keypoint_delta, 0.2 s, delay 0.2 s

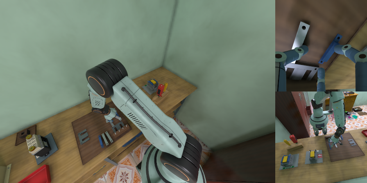R -188 735 372, 23 96 17, 78 -29 56, 64, tips 0 -39 147, 35 20 147, -35 20 147. Base. Camera 768, 0 73 68, 100 0 0

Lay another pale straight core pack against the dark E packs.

R478500481496501496503498501t500499500i500500500m500500500
